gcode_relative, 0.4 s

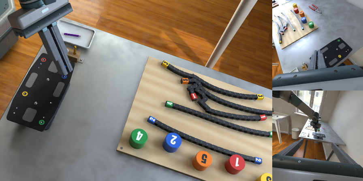R 596 -64 243, 65 70 -30, 75 -65 12, 128. L 903 296 84, 50 28 -82, 48 -88 -1, 4. Camera 1411 152 839, -45 32 -83, 31 93 19

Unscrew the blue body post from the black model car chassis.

T2 G91 G1 X0.1 Y-1.1 Z1.9 A0.0 B-0.2 C15.6 S0.4
